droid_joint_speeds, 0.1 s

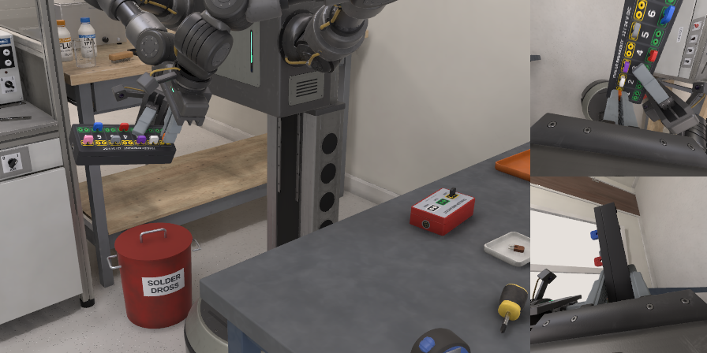R joints 112 -16 -117 101 -31 -57 -138, 532 233 140, 74 62 -28, 9 -49 -87, 35. L joints -40 128 41 114 -41 34 148, 490 282 154, 9 -49 -87, -21 -86 46, 4. Torso joints 634. Camera 1002 1187 505, -58 -71 -39, -77 63 0

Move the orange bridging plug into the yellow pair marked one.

[0.00, 0.00, 0.00, 0.00, 0.01, 0.00, 0.00, 1.00, -0.08, -0.03, 0.01, 0.03, 0.09, -0.09, 0.00, 1.00, 0.000]
